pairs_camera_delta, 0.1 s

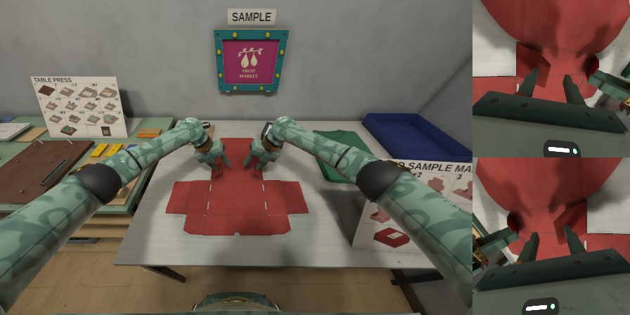R 66 32 666, -44 61 65, 90 31 32, 50. L -60 36 668, 43 62 66, 90 -30 -31, 50. Base. Head 0 47. Camera 1374, 0 -68 -73

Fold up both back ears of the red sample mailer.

R: position x=+30 y=-13 z=-30 rotation rx=+0.0 ry=+6.2 rz=-5.8 | L: position x=-30 y=-14 z=-31 rotation rx=+0.0 ry=-6.2 rz=+5.8 | head pan=-0.1 tilt=-0.1
